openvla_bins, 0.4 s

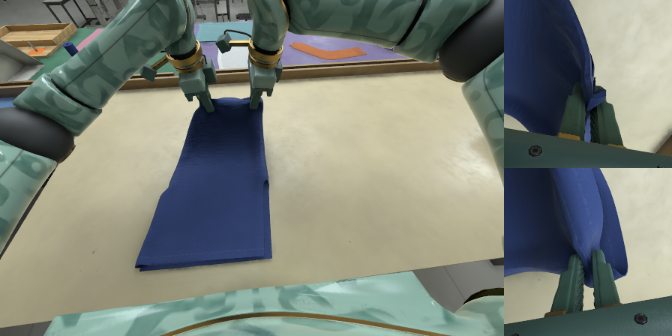R 5 -184 466, -16 39 91, -8 -92 38, 11. L -117 -173 462, 11 38 92, -13 -91 39, 7. Base. Head -6 57. Camera 420, 0 -54 -84

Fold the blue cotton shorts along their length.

130 136 93 142 127 132 5 129 135 91 145 125 128 9 128 128 128 128 128
